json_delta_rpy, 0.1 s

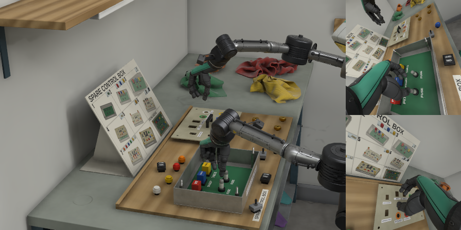R 661 -38 186, 0 -1 -100, 88 -48 1, 26, tips 15 26 124, 24 68 125, 6 67 125, -10 40 66, -21 39 60. L 512 285 83, -1 0 -100, -50 87 1, 30, tips 15 -25 125, 24 -69 125, 6 -70 125, -10 -40 66, -22 -40 59. Base. Camera 162 1782 898, 29 -88 -38, -95 -31 -2

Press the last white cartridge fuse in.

{}
